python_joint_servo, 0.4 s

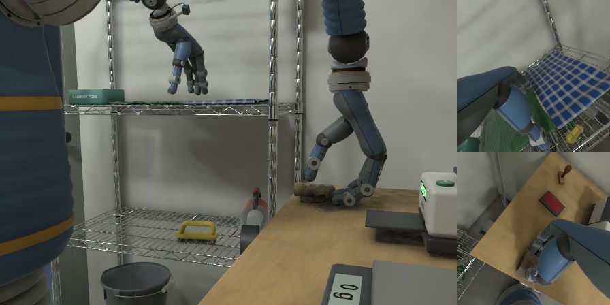R joints 145 40 -15 105 136 33 -99, 519 -580 940, -9 56 -82, 12 -81 -57, 48, tips 26 34 198, 37 110 198, 8 106 197, -22 113 194. L joints 126 6 52 80 95 52 -107, 801 -25 1168, 0 0 -100, -100 0 0, 154, tips 26 17 196, 37 -167 198, 7 -168 200, -22 -169 194. Torso joints 335. Camera -446 -829 1145, 88 46 -13, 46 -89 -1
right.servo_j([2.522, 0.696, -0.269, 1.827, 2.376, 0.573, -1.719])
right.gripper.move(0.048)
right.move_thumb(0.026, 0.034, 0.198)
right.move_index(0.037, 0.110, 0.198)
right.move_middle(0.008, 0.106, 0.197)
right.move_ring(-0.022, 0.113, 0.194)
left.servo_j([2.192, 0.107, 0.911, 1.405, 1.664, 0.912, -1.865])
left.gripper.move(0.154)
left.move_thumb(0.026, 0.017, 0.196)
left.move_index(0.037, -0.167, 0.198)
left.move_middle(0.007, -0.168, 0.200)
left.move_ring(-0.022, -0.169, 0.194)
torso.move(0.335)

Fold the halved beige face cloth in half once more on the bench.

right.servo_j([2.517, 0.708, -0.266, 1.819, 2.376, 0.577, -1.728])
right.gripper.move(0.063)
right.move_index(0.037, 0.123, 0.199)
right.move_middle(0.007, 0.126, 0.201)
right.move_ring(-0.022, 0.115, 0.193)
left.servo_j([2.190, 0.102, 0.913, 1.399, 1.666, 0.914, -1.868])
